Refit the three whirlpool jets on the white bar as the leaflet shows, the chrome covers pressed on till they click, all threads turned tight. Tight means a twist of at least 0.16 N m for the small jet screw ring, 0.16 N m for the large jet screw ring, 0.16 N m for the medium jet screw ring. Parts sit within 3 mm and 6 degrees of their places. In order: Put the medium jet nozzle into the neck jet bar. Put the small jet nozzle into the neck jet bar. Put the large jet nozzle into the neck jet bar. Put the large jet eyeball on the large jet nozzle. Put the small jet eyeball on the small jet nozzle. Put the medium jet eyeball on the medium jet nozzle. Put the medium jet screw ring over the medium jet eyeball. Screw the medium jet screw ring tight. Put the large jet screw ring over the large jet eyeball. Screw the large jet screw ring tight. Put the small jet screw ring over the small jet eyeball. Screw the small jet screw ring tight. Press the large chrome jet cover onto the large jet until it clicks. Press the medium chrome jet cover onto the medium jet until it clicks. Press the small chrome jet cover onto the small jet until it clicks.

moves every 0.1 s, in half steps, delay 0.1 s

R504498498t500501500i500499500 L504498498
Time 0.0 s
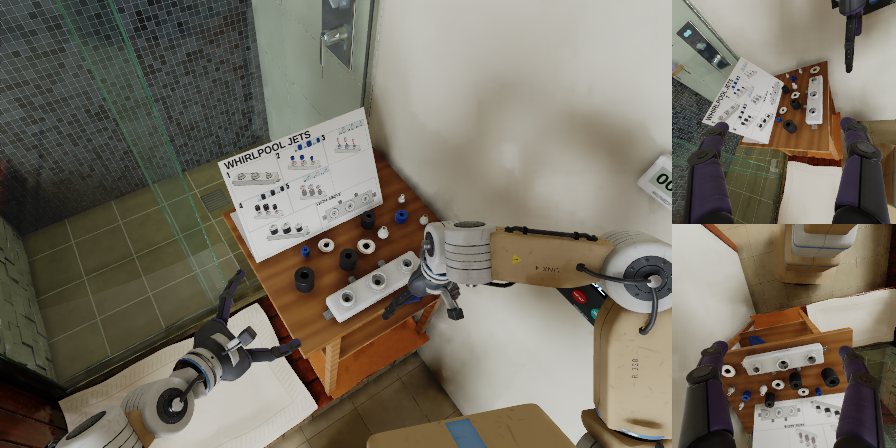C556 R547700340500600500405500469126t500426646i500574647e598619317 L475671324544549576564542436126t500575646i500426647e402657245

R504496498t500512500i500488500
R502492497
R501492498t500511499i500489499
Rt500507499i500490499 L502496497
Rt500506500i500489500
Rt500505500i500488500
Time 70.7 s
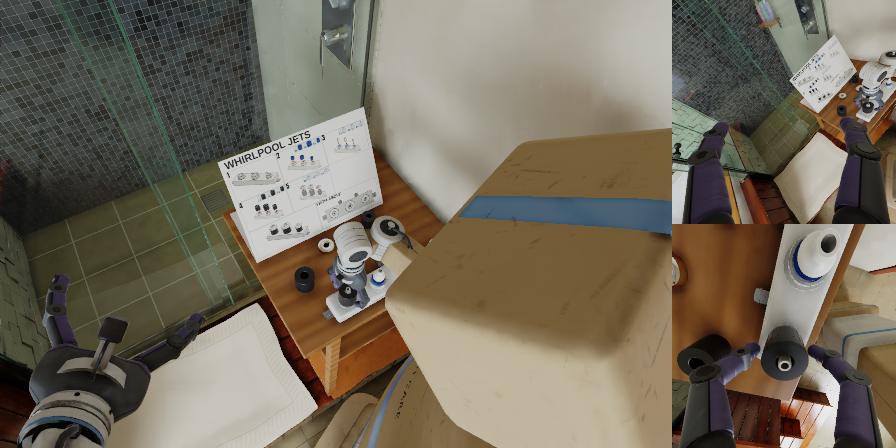C556 R513745367501600500584499446056t500464646i500536647e564686335 L445617301488549587590542489126t500575646i500426647e433609201

R504498501499392502500e493498505
R503496500500432500500
R503498502502474501500
hold
R503498500500500500500
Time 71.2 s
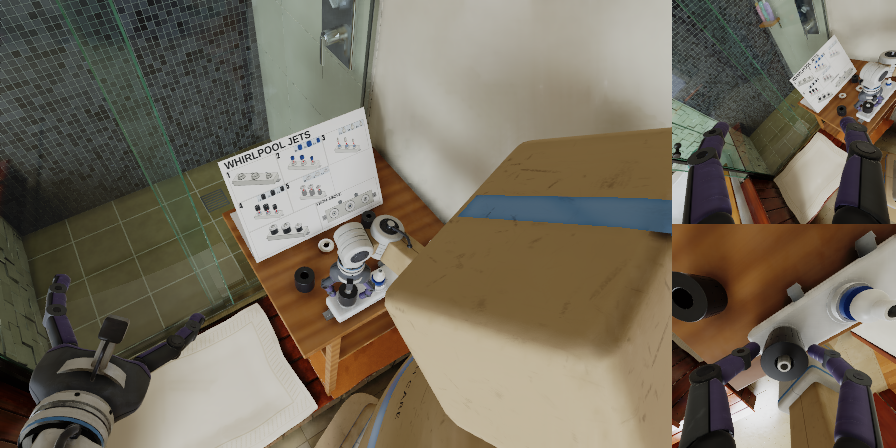C556 R513745367500600500600500494056t500464646i500536647e564686335 L445617301488549587590542489126t500575646i500426647e433609201

hold
hold
Rt500505500i500495500
R503496502
Rt500505500i500495500
Rt500505500i500495500
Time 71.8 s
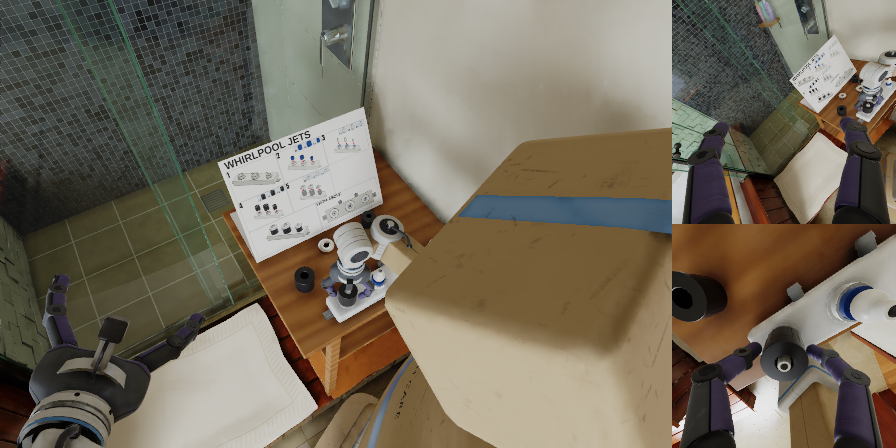C556 R513745367500600500600500494049t500467646i500533647e563686335 L445617301488549587590542489126t500575646i500426647e433609201

R503498500t500505500i500495500
R503498500500506500500t500501500i500495500
R503498500500544500500t500504499i500493498
R503498500500586500500t500512497i500482495
R503498500500610500500t500519494i500472490
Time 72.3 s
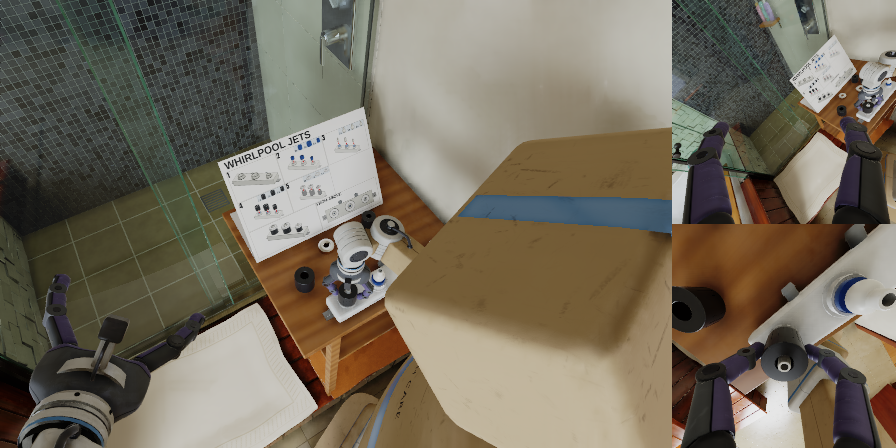C556 R513745367501600500594499466042t500471646i500529647e565686335 L445617301488549587590542489126t500575646i500426647e433609201

R503498500502616501500t500520493i500471489
R503498500502612501500t500521493i500470489
R503498500502612501500
R503498500500612500500
R503498500500616500500
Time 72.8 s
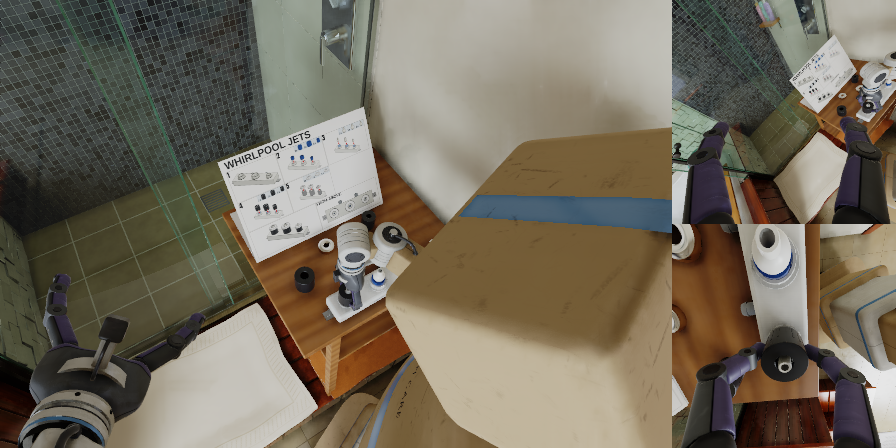C556 R513745367501600500519500402040t500472646i500529646e570688335 L445617301488549587590542489126t500575646i500426647e433609201

R502498501502614501500
R502498501502612501500
R502498501502614501500
R502498501500614500500
R502498501500614500500
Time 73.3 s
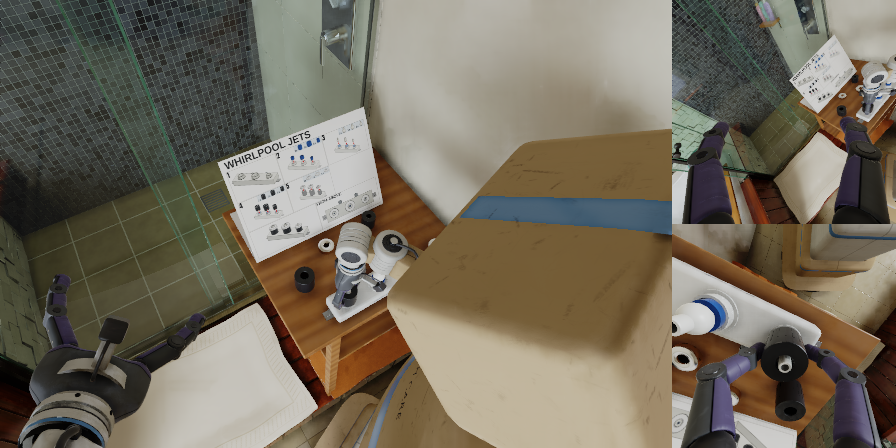C556 R514745367500600500427500432040t500472646i500529646e574688336 L445617301488549587590542489126t500575646i500426647e433609201

R502498501502612501500
R502498501502614501500
R502498501502612501500
R500498503500612500500
R502498504500614500500
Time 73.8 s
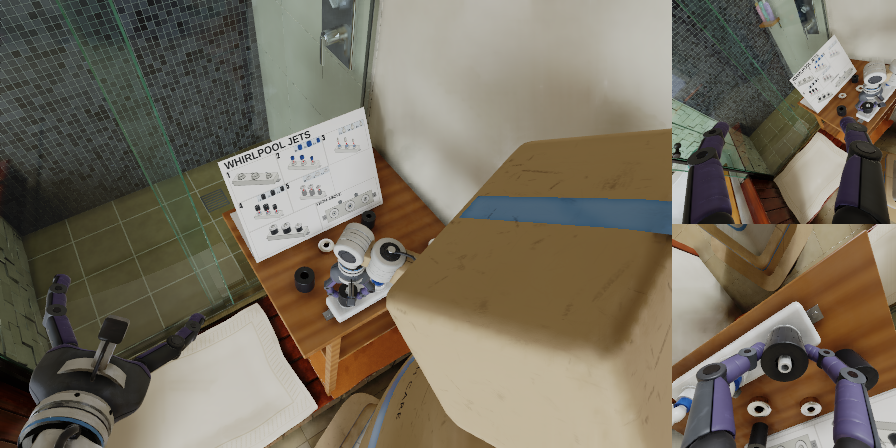C556 R513745366500600500401500516040t500472646i500529646e575688338 L445617301488549587590542489126t500575646i500426647e433609201

R503498502500614500500
R503498502500614500500
R503498502500616500500
R503498502500616500500
R503498502500614500500
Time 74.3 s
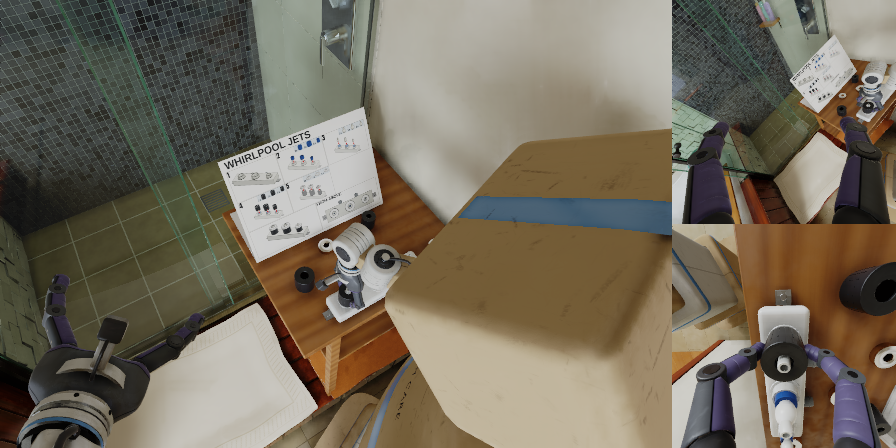C556 R513745366500600500471500596040t500472646i500528646e575688341 L445617301488549587590542489126t500575646i500426647e433609201

R503498502501612498500
R503498502501614498500
R503498502500614500500
R504498501500614500500
R504498501500612500500
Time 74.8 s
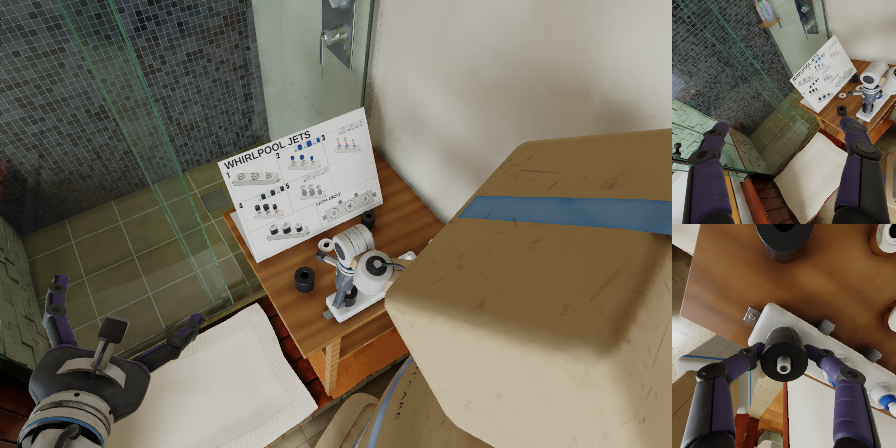C556 R513746367500600500567500574040t500472646i500528646e572687345 L445617301488549587590542489126t500575646i500426647e433609201

R504498501500612500500
R504498501500614500500
R504498501500612500500e489498507
R503498500498604499500e495500503
R503498500500568500500
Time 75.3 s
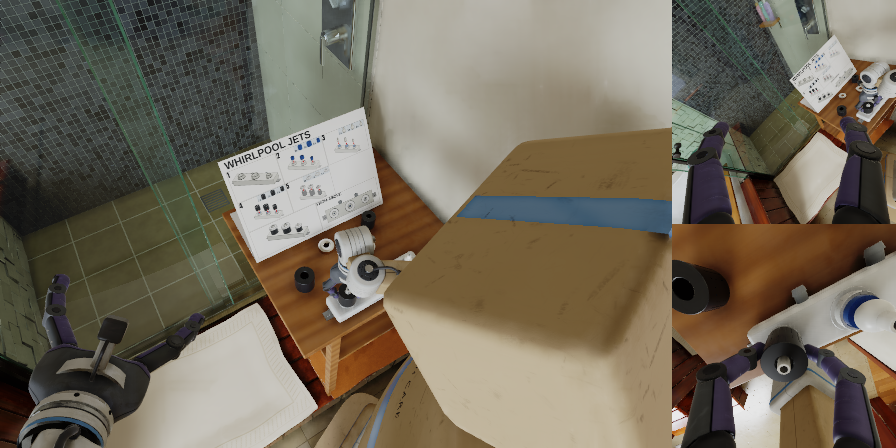C556 R513746367500600500599500485040t500472646i500528646e570686347 L445617301488549587590542489126t500575646i500426647e433609201

R503498500500528500500
hold
hold
R503496500500498500500t500515496i500477493
Rt500505499i500492499
Rt500499500i500501500
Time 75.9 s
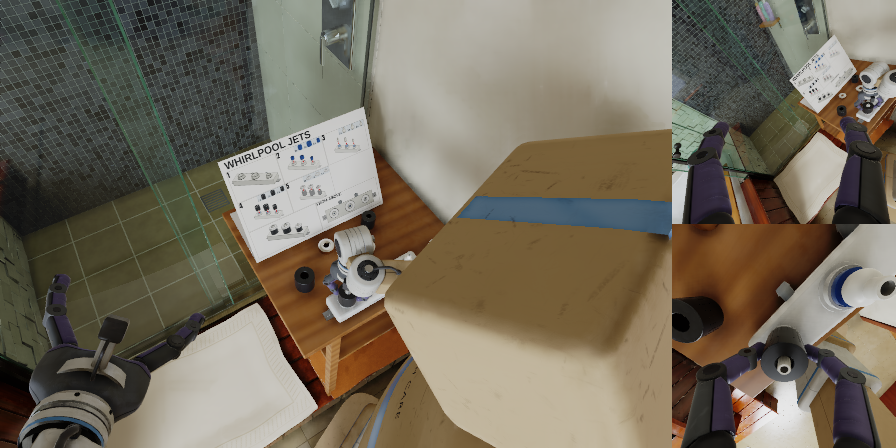C556 R513746367500600500596500473040t500472646i500528646e569686348 L445617301488549587590542489126t500575646i500426647e433609201

R503498500500492500500t500497500i500503500
R503498500500456500500t500495500i500505500
R503498500500414500500t500494500i500506500
R503498500500390500500i500504500
R503498500500386500500t500498500
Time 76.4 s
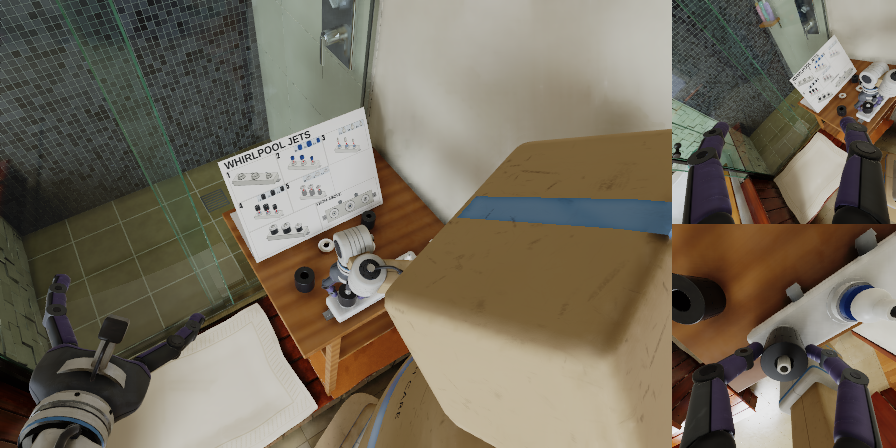C556 R513746367501600500600499503050t500466646i500533647e571687347 L445617301488549587590542489126t500575646i500426647e433609201

R503496500499386502500
R503498500499384502500
R503498500499386502500
R504498501499390502500
R502496501499388502500
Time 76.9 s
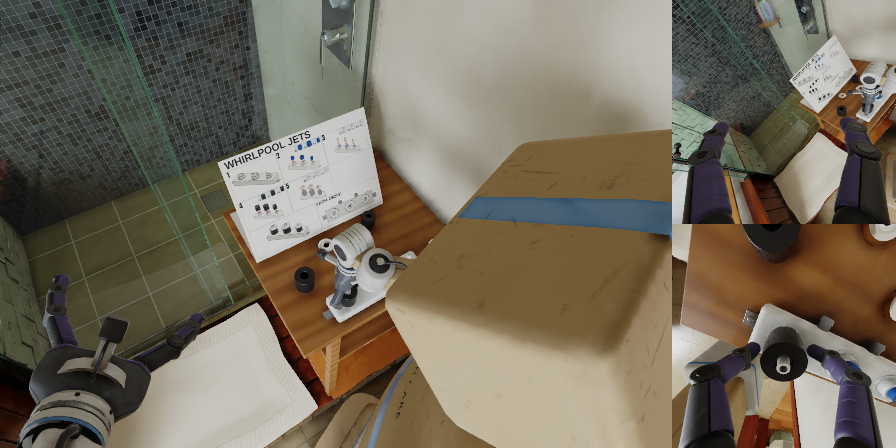C556 R513746367501600500541500591055t500464646i500535647e574688342 L445617301488549587590542489126t500575646i500426647e433609201

R503498500500384500500
R503498500502386501500
R504498501499388502500
R503498500499388502500
R503498500500386500500
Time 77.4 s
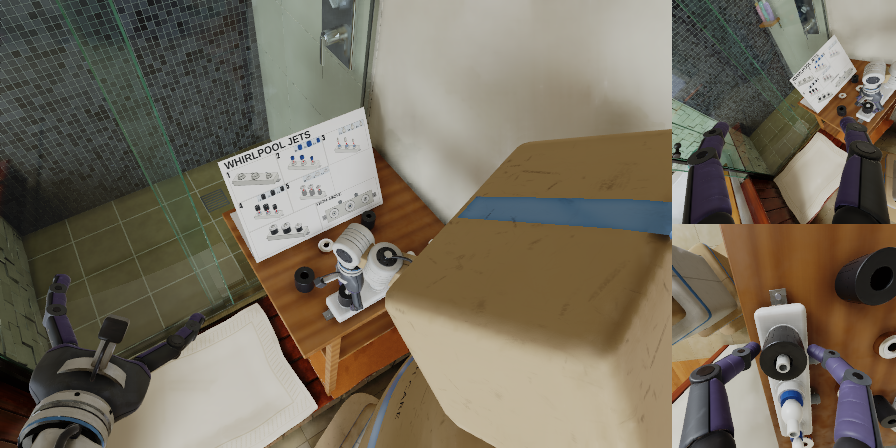C556 R513746367500600500443500582055t500464646i500535647e576689339 L445617301488549587590542489126t500575646i500426647e433609201

R502498501500390500500
R502498501500388500500
R503498500500386500500
R503498500500386500500
R503498500498386499500
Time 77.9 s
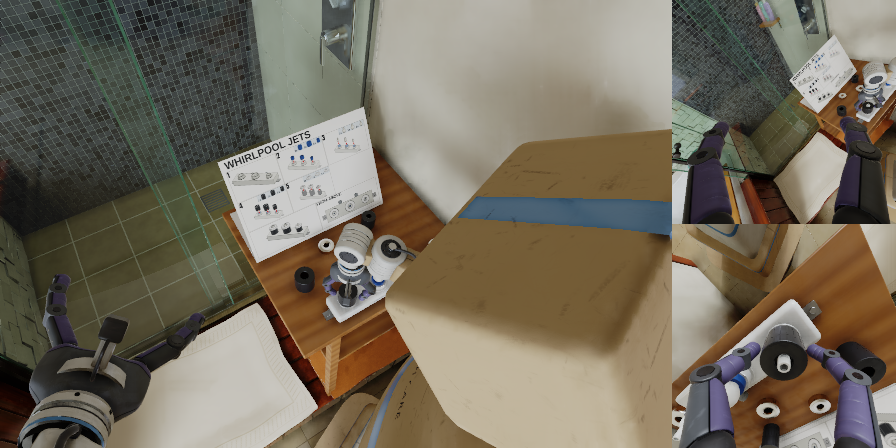C556 R513746367500600501400500507055t500464646i500535647e575689337 L445617301488549587590542489126t500575646i500426647e433609201

R502498501498384499500
R502498501500386500500
R503498500500388500500
R503498500500386500500
R503496500498388499500
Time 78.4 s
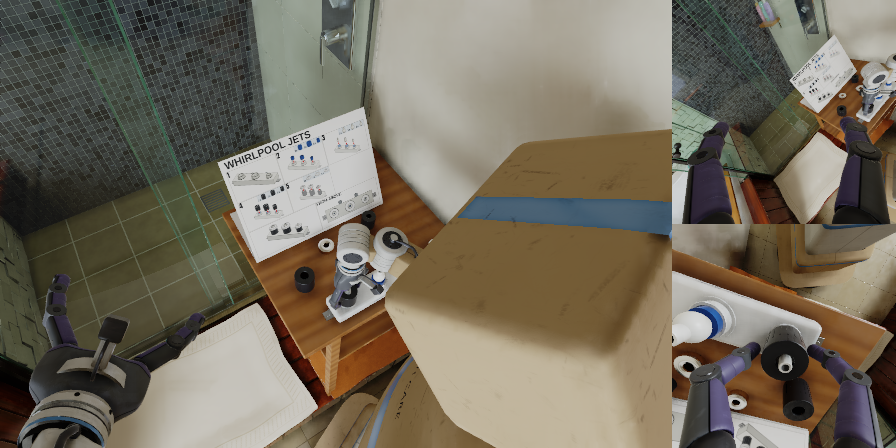C556 R513746367500600500451500413055t500464646i500535647e571688335 L445617301488549587590542489126t500575646i500426647e433609201

R503496500498388499500
R503498500500388500500
R503498502500388500500
R502498501500386500500
R503498500498386499500
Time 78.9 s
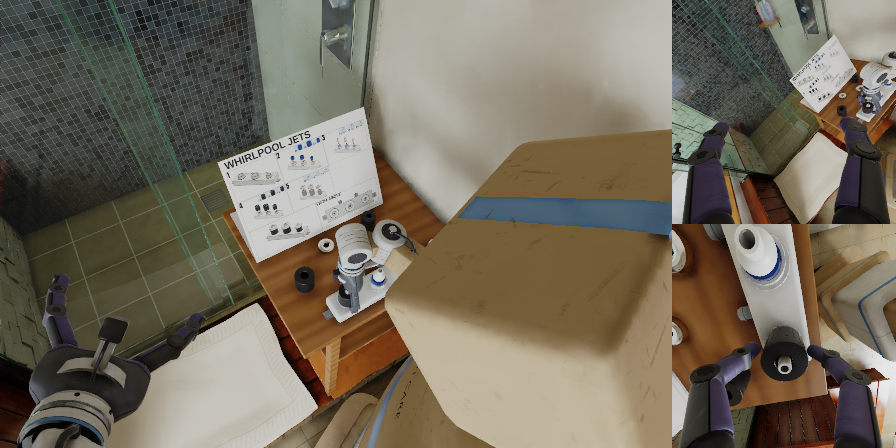C556 R513746367500600500548500412055t500464646i500535647e566687336 L445617301488549587590542489126t500575646i500426647e433609201

R503498500500386500500e488494506
R503498500500386500500e496496505
R503496500500394500500e499498504
R504496501500432500500
R503498500500474500500
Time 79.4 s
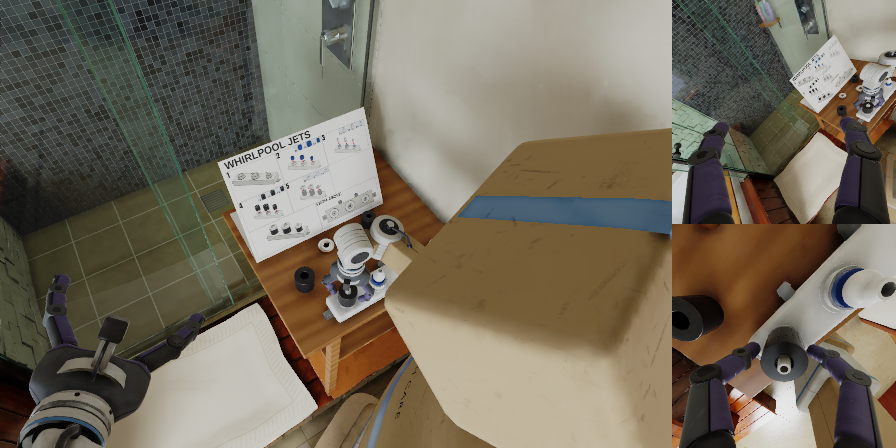C556 R513746367500600500599500490055t500464646i500535647e564686336 L445617301488549587590542489126t500575646i500426647e433609201

R502498501
hold
Rt500505500i500495500
hold
Rt500505500i500495500
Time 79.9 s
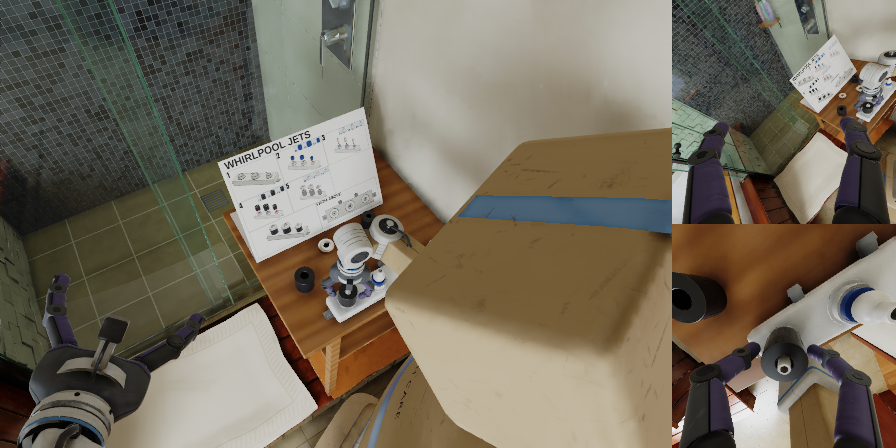C556 R513746367500600500600500495051t500466646i500534647e564686336 L445617301488549587590542489126t500575646i500426647e433609201

Rt500505500i500495500
Rt500505500i500495500
Rt500501500i500498500
R504498501500506500500t500507498i500488497
R504498501499544502500t500515495i500477492
R503498500499586502500t500520493i500470489
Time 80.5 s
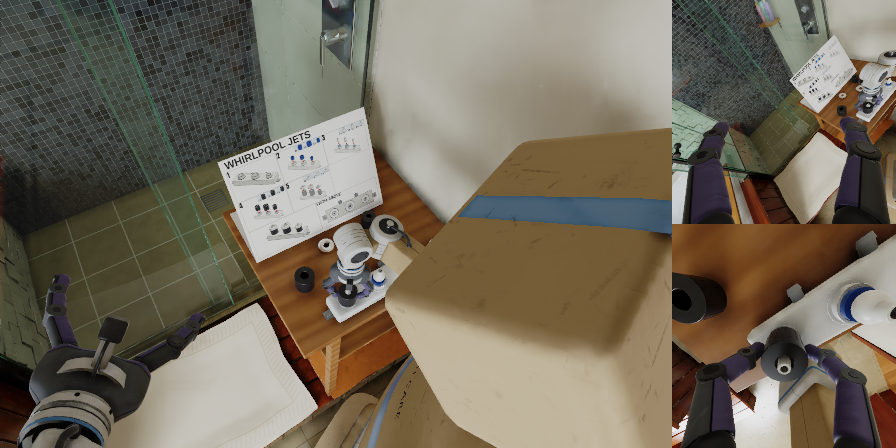C556 R513746367500600500600500493043t500470646i500530647e564686336 L445617301488549587590542489126t500575646i500426647e433609201

R503498500500610500500
R503498500500614500500t500520494i500471490
R502496501500614500500
R502496501500614500500
R502498501502614501500
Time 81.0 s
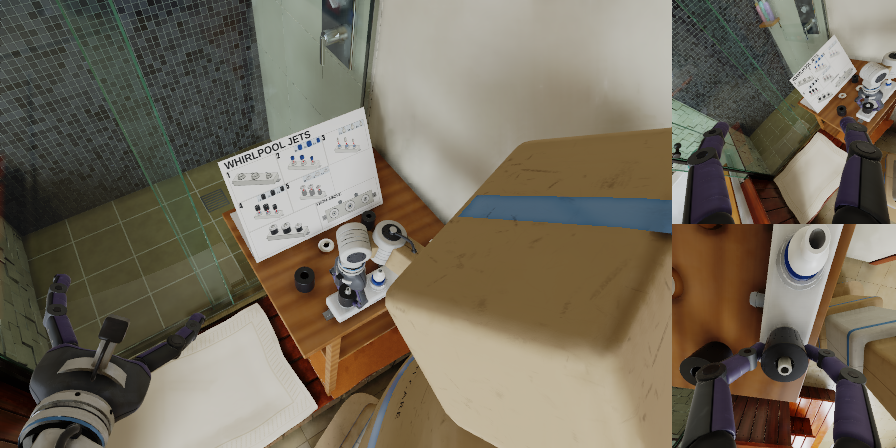C556 R513746367501600499548499412040t500472645i500529646e569687335 L445617301488549587590542489126t500575646i500426647e433609201

R503498500502614501500
R503498500500612500500
R502498501500612500500
R500498500500614500500
R500498500502616501500
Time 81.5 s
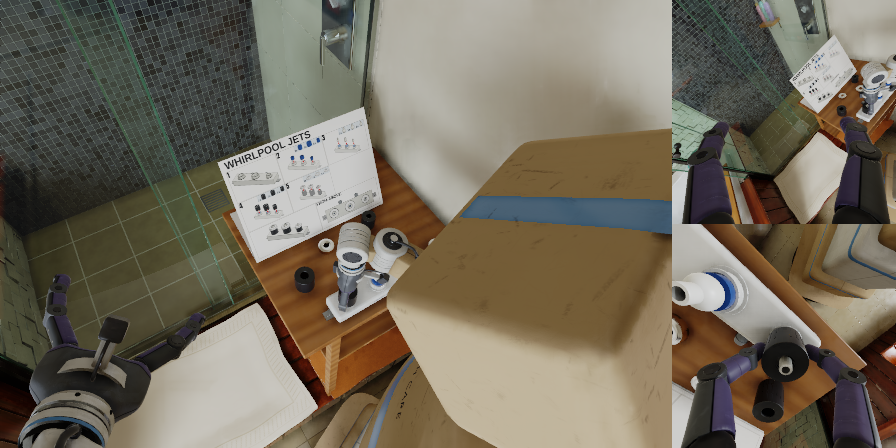C556 R514746367500600499461500408040t500473646i500529646e572688336 L445617301488549587590542489126t500575646i500426647e433609201

R500498503502612501500
R500498503500612500500
R500498503500614500500
R500498503502614501500
R502496504502614501500
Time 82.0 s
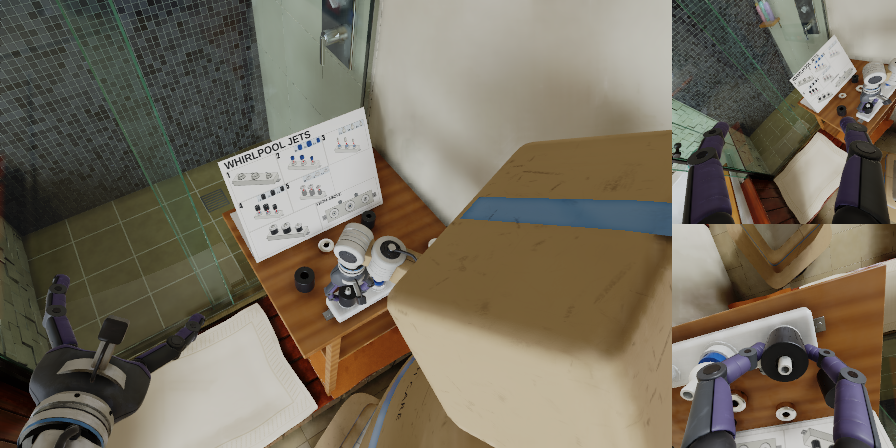C556 R514746366500600499401500485040t500472646i500529646e575688337 L445617301488549587590542489126t500575646i500426647e433609201

R502498504500612500500
R502498504500612500500
R502498504500614500500
R502498504500614500500
R503498502501616498500
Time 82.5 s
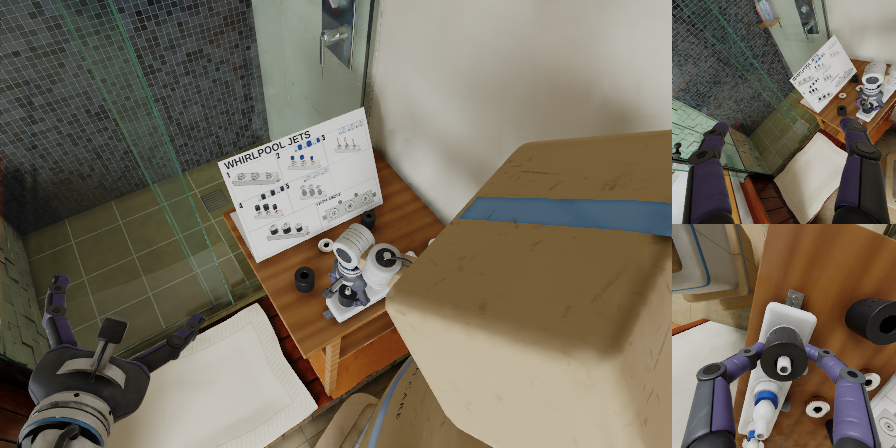C556 R513746366500600500435500576040t500472646i500528646e575688340 L445617301488549587590542489126t500575646i500426647e433609201

R505498504501614498500
R505498504500614500500
R503498502500612500500
R503498502501614498500
R504498501501614498500e475494521
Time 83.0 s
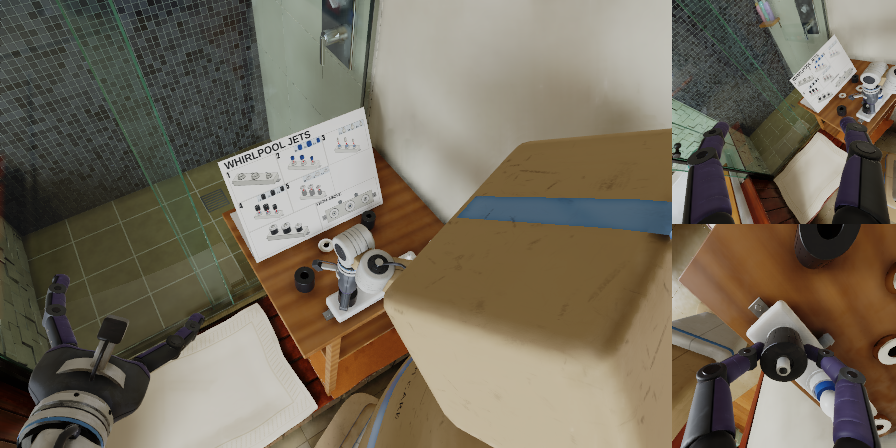C556 R513746367500600500540500592040t500471646i500528646e572687344 L445617301488549587590542489126t500575646i500426647e433609201

R504498501500614500500
R504498501500614500500
R504498501500614500500e491496505
R504498501501614498500e496498502
R503498500500606500500e498500499
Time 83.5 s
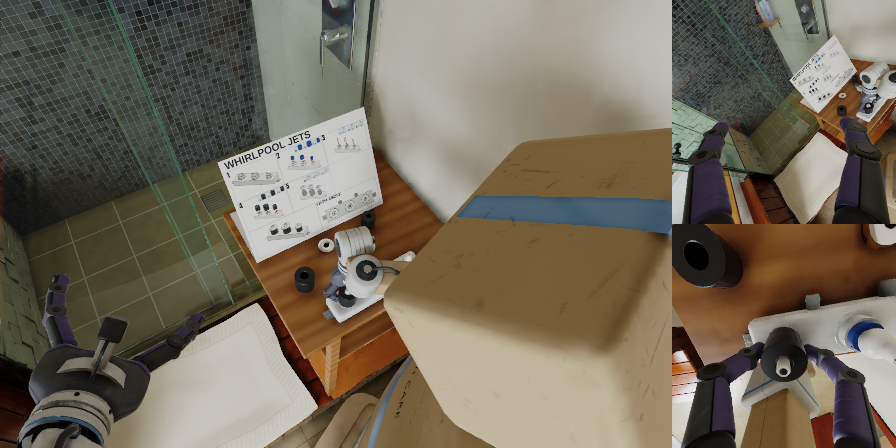C556 R513746367500600500599500514040t500472646i500528646e569686346 L445617301488549587590542489126t500575646i500426647e433609201

R502498501500570500500
R503498502500530500500
hold
hold
Rt500515495i500478493
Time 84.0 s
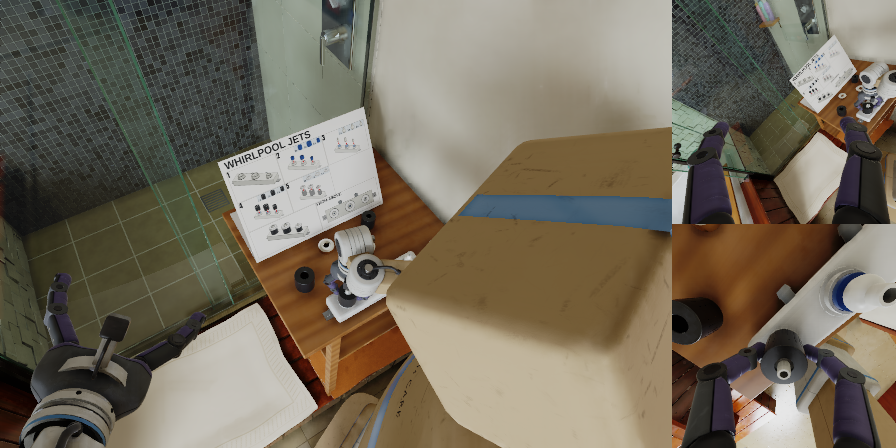C556 R514746368500600500597500475040t500472646i500528646e569686347 L445617302488549587590542489126t500575646i500426647e433609201

Rt500505499i500492499
Rt500499500i500501500
R501498496500496500500t500497500i500503500
R501498496500458500500t500495500i500505500
R502496497500414500500t500485500i500515500
R503496500499390502500
R503496500499390502500t500491500i500510500
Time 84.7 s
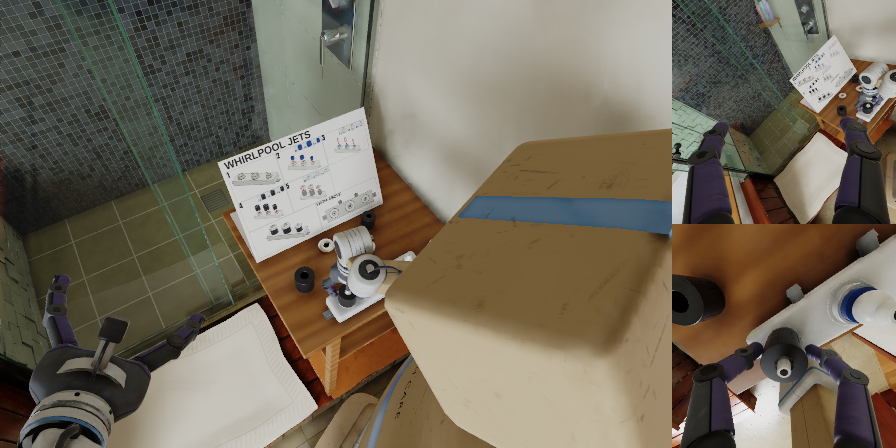C556 R513746367501600500600499503053t500465646i500534647e570687346 L445617301488549587590542489126t500575646i500426647e433609201

R503492500502422501500i500503500
R503486500506458502500
R500484503512476504500
R497484500518476506500
R493486502523476510500
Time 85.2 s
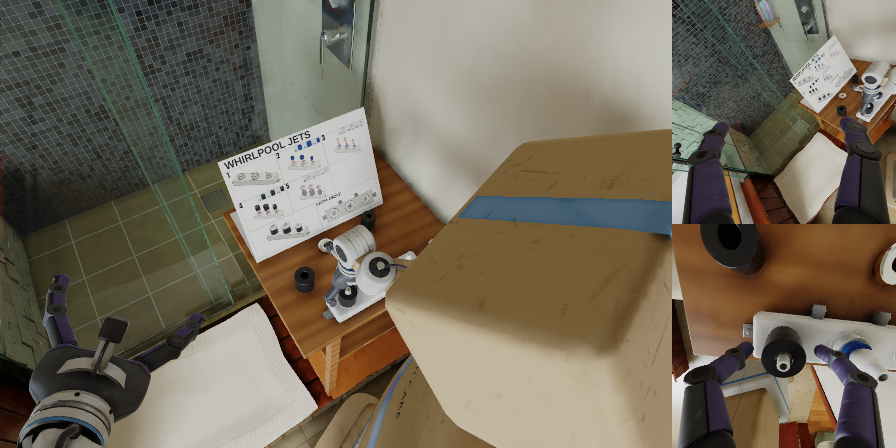C556 R513744367498600506578498562071t500456646i500544647e576687347 L445617301488549587590542489126t500575646i500426647e433609201

R488490506524478511500
R480494512526478513500
R470494515526482515500
R458496521522494520500
R448498528521504525500
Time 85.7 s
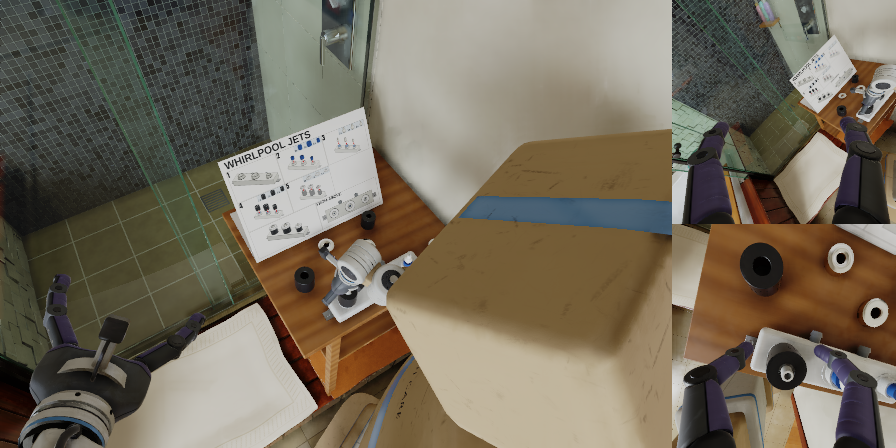C556 R507742370485595527566490574071t500456646i500544647e579687352 L445617301488549587590542489126t500575646i500426647e433609201

R440496531515504530500e488504470
R438494533511498531500
R449496529507486526500
R464498523507474521500
R476500517505470517500
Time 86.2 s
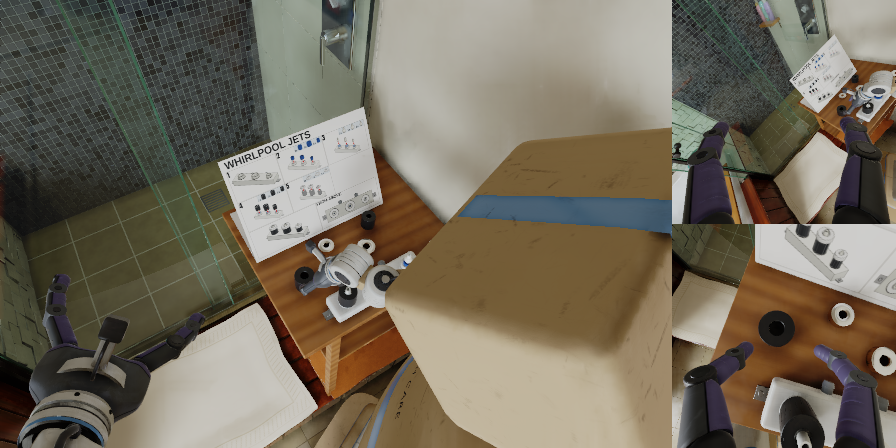C556 R491742378463586535565497576071t500456646i500544647e578688343 L445617301488549587590542489126t500575646i500426647e433609201

R484502513503470512500
R489506511501472511500
R494508508499474507500
R499506504499484504500
R502500501
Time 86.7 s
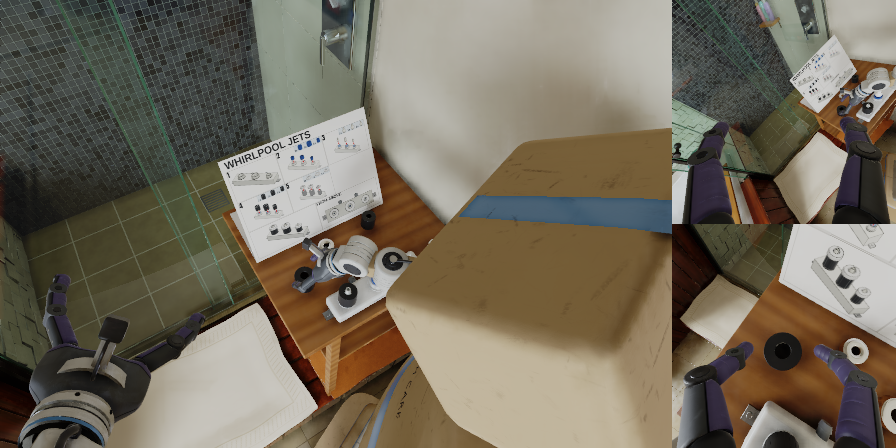C556 R487743381449582527546500589071t500456646i500544647e580688340 L445617301488549587590542489126t500575646i500426647e433609201

hold
hold
R503520500t500505500i500495500
R502544497
R502550497t500505500
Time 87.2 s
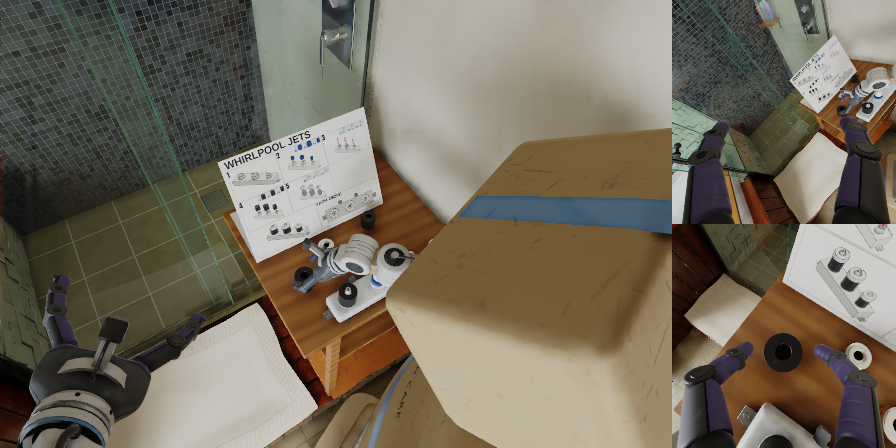C556 R486745381448581526544500590070t500457646i500543647e580688340 L445617301488549587590542489126t500575646i500426647e433609201

R503538500t500505500i500495500
R503520500t500505500i500495500
R503506500t500505500i500495500
Rt500505500i500495500
Rt500505500i500495500
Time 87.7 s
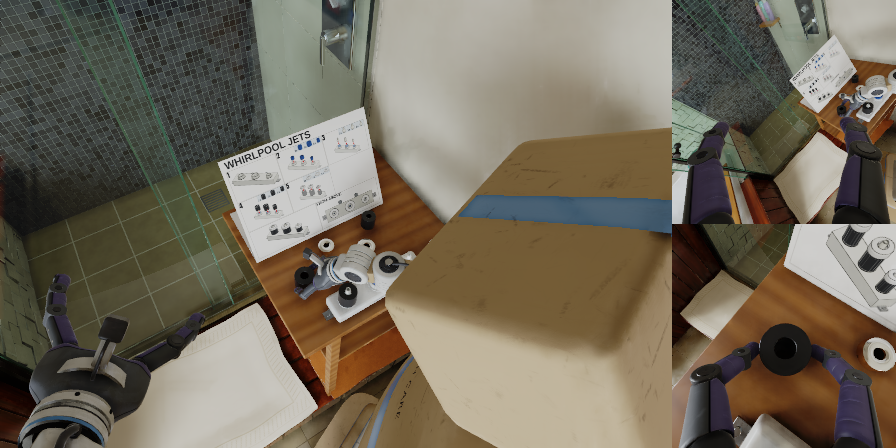C556 R486754381448581525544500590053t500466646i500535647e578688340 L445617301488549587590542489126t500575646i500426647e433609201

Rt500505500i500495500
R504494501t500502499i500496499
R504474501t500507498i500488497
R507450501t500512497i500481495e515500504
R518426499t500514497i500480495
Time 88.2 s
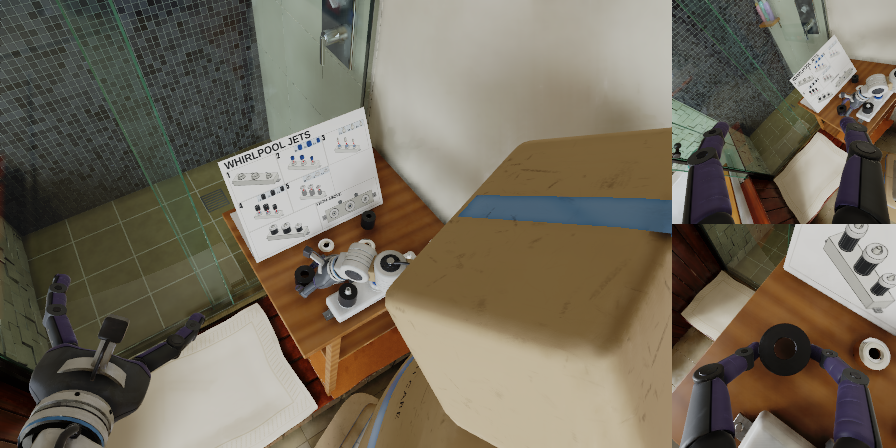C556 R487749381448581526544500590047t500468646i500532646e580688340 L445617301488549587590542489126t500575646i500426647e433609201

R535412497500502500500t500515497i500480495
R561414497500508500500
R582426496500512500500
R601448495500514500500i500479495
R612464494500516500500e589484468
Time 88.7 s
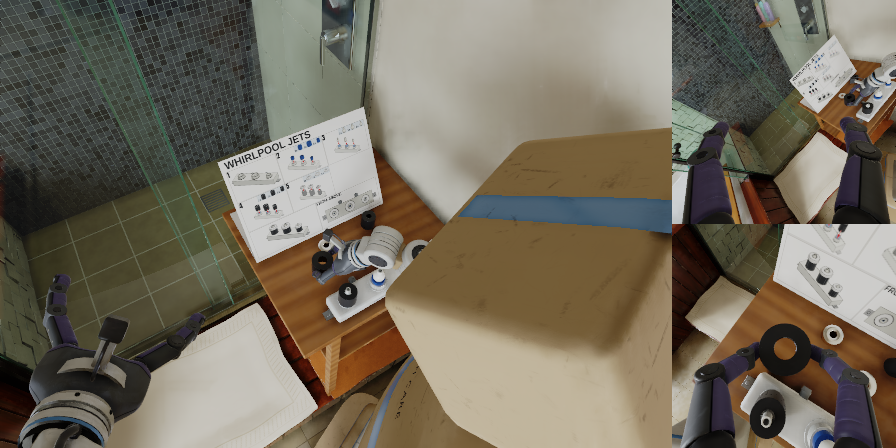C556 R500731380449581529549500587046t500469646i500532646e590688336 L445617301488549587590542488126t500575646i500426647e433609201

R616474495500520500500
R615482496500522500500
R606498497500522500500
R594518497500522500500e565466462
R562542498501516498500e537478476
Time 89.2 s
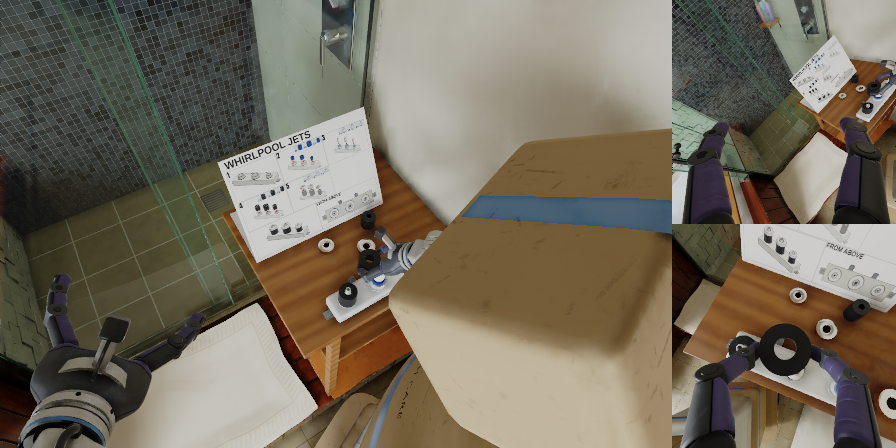C556 R530728378455581537565501576046t500469646i500532646e617680325 L445616301488549587590542489126t500575646i500426647e433609201

R530558501501508498500e510492487
R509552502e497502495
R503538500e494504498
R504520498
R504506498
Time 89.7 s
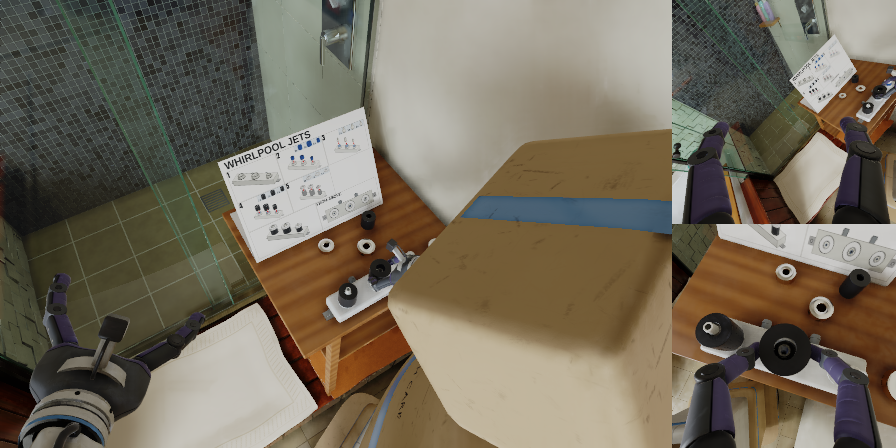C556 R534739379457581539568500574046t500469646i500532646e618679323 L445617302488549587590542489126t500575646i500426647e433609201

hold
hold
R500506500
R500514500
R501518498
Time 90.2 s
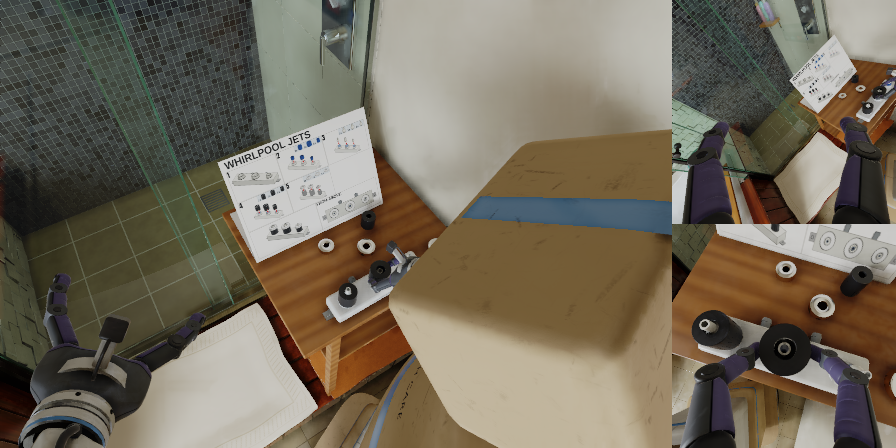C556 R534741379457581539568500574046t500469646i500532646e617680323 L445617301488549587590542489126t500575646i500426647e433609201

R503514500
R503508500
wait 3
Rt500507498i500489498
Rt500499500i500499500
Rt500498500i500502500
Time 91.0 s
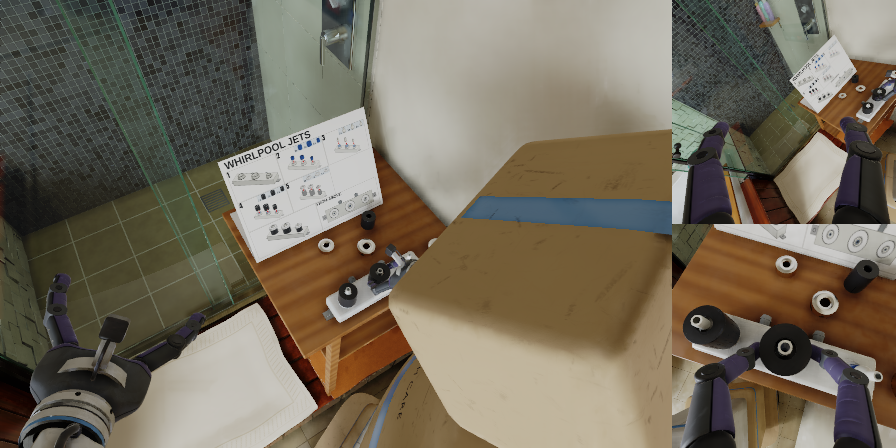C556 R534743378457581539568500574048t500468646i500533647e617680323 L445617301488549587590542489126t500575646i500426647e433609201

R500500500498500499500t500496500i500504500
R500500500492500491500t500493500i500506500
R499500502484500482500i500506500
R499498504477500477500i500503500
R498498506474500472500
R499498507474500469500i500499500
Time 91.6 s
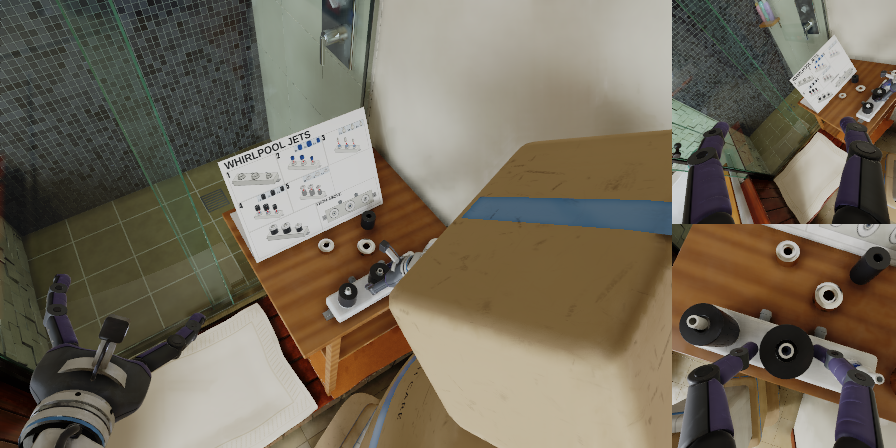C556 R534744379466589531568500574062t500461646i500539647e612683326 L445617301488549587590542489126t500575646i500426647e433609201

R499500504472500468500
R499500502471500469500
R497500500472500471500
R499498502477500474500
R500498503483494479500
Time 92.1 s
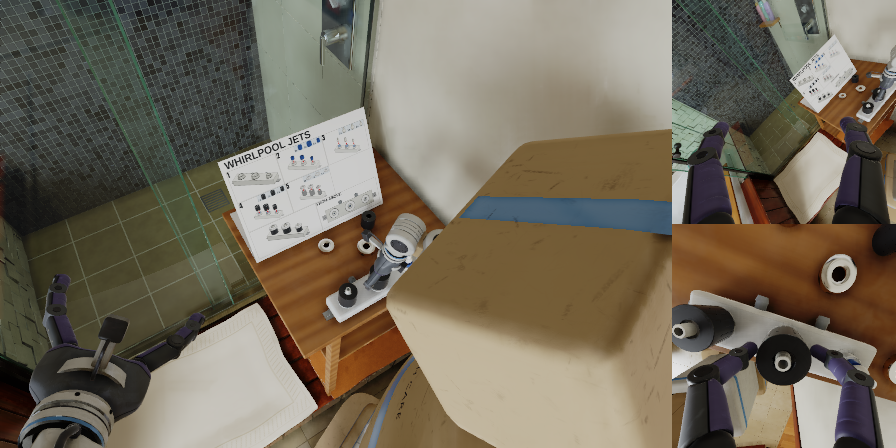C556 R533745379493600506567500574061t500461646i500539647e584689328 L445617301488549587590542489126t500575646i500426647e433609201

R502498501491456488500
R502498501497412495500
R503498500498390499500
R501498498500386500500
R501498498500386500500
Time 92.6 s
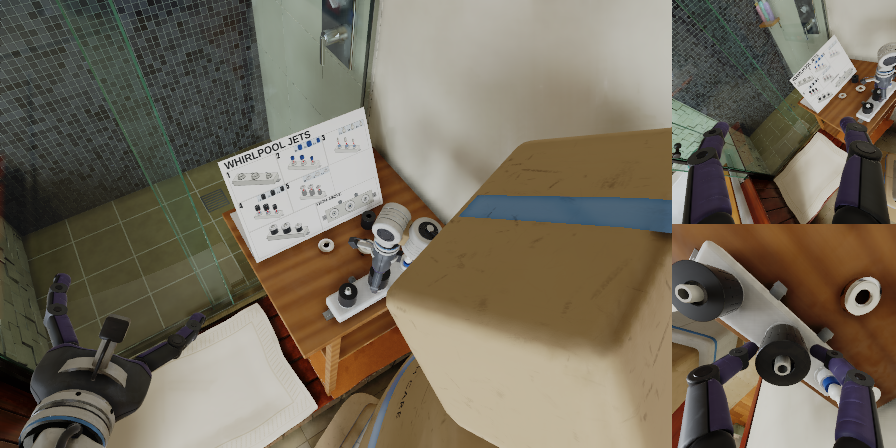C556 R533745379500600500512500599061t500461646i500539647e577689330 L445616301488549587590542489126t500575646i500426647e433609201

R503498500500386500500
R502498501500384500500
R502498501500384500500
R503498500498386499500e468496505
R503498500498384499500
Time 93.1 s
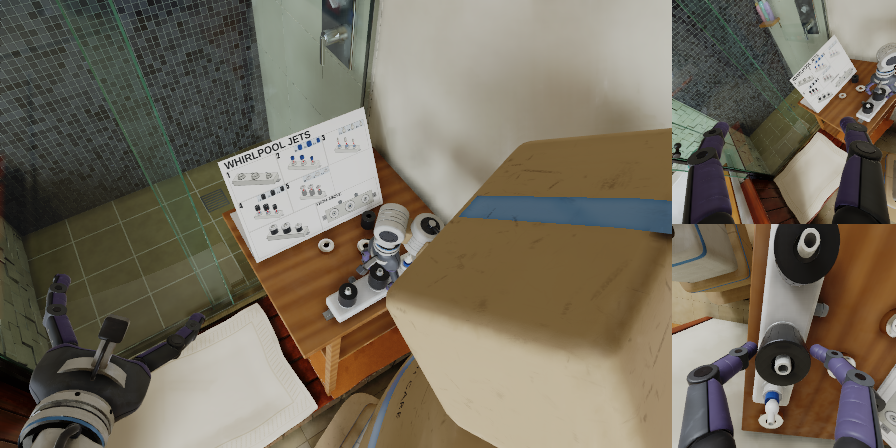C556 R533745379500600500421500562061t500461646i500539647e572688330 L445617301488549587590542489126t500575646i500426647e433609201

R503498500500384500500
R503498500500384500500e483496505
R503498500498386499500e491498505
R502498501498386499500e495498506
R502498501500386500500e499500504
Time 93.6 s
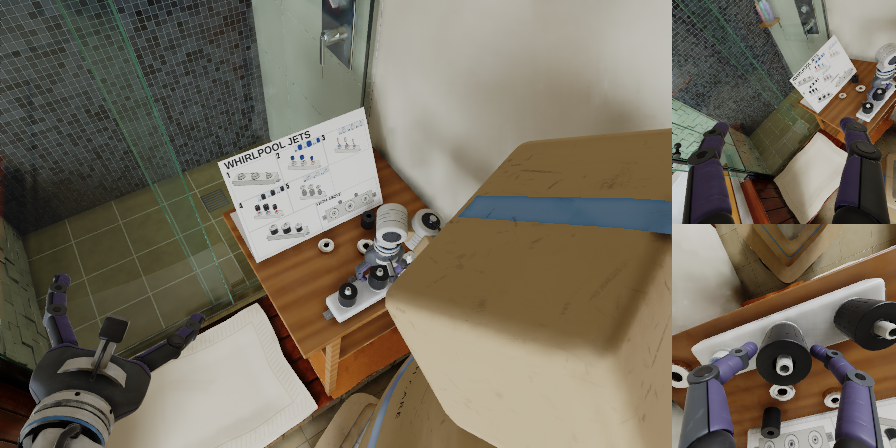C556 R533745379500600500407500464061t500461646i500539647e568687331 L445617301488549587590542489126t500575646i500426647e433609201

R503496500500386500500e502500504
R503496500500386500500
R503498500500384500500e500500503
R503498500500386500500e506502502
R503498500500384500500e506502502
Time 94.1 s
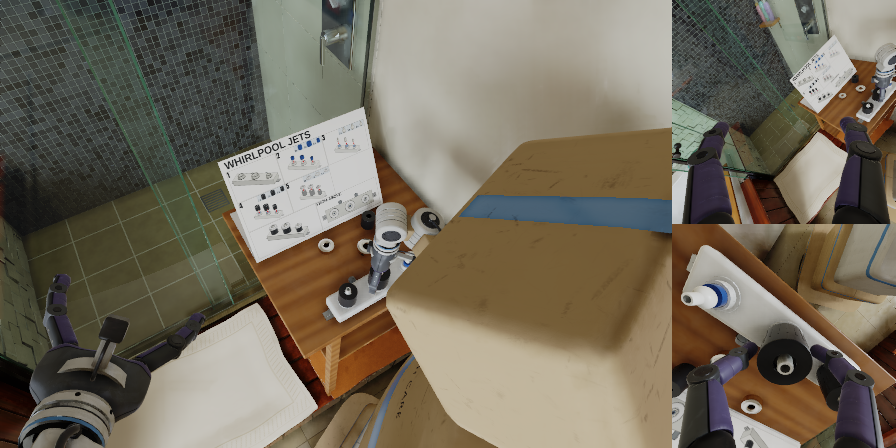C556 R533745379500600500483500401061t500461646i500539647e568687331 L445617301488549587590542489126t500575646i500426647e433609201

R503498500500384500500
R503498500500384500500e500500503
R503496500500386500500
R503498500500392500500e499500502
R503498500499430502500
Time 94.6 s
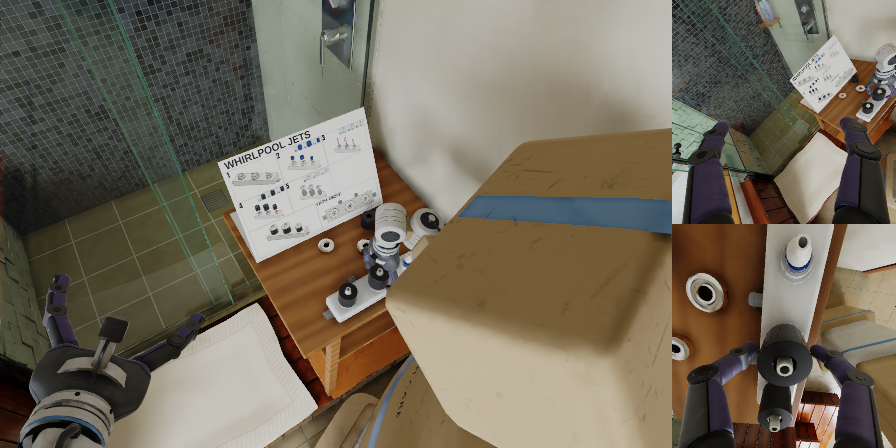C556 R533745379501600500569500427061t500461646i500539647e568687331 L445617301488549587590542489126t500575646i500426647e433609201

R503498500
hold
hold
Rt500505500i500495500
hold
